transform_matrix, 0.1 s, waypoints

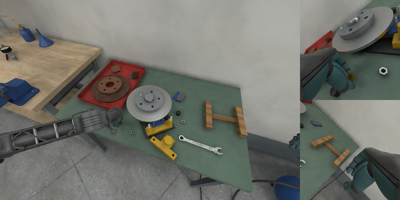R 381 -490 191, 0 -1 -100, 100 -1 0, 23, tips 15 28 124, 21 66 125, 4 67 125, -13 67 122. L 526 186 31, 1 -1 -100, -96 27 -1, 7, tips 15 -31 124, 15 -62 125, 6 -44 66, -10 -41 58. Base. Camera 234 5 625, 61 4 -79, 7 -100 0
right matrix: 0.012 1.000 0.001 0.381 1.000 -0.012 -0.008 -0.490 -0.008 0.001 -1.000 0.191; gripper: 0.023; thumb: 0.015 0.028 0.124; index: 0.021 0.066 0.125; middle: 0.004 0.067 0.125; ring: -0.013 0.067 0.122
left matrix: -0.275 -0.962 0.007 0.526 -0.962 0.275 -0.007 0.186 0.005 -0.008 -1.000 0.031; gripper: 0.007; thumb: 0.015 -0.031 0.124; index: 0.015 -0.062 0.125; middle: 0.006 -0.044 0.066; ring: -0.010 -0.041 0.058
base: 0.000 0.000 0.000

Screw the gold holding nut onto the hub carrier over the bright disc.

right matrix: 0.017 1.000 -0.001 0.381 1.000 -0.017 -0.004 -0.489 -0.004 -0.001 -1.000 0.190; gripper: 0.024; ring: -0.013 0.068 0.122
left matrix: -0.174 -0.985 0.001 0.542 -0.985 0.174 -0.007 0.176 0.006 -0.002 -1.000 0.086; gripper: 0.000; thumb: 0.016 -0.045 0.119; index: 0.017 -0.049 0.121; middle: 0.006 -0.045 0.063; ring: -0.010 -0.042 0.056
base: 0.000 0.000 -0.001
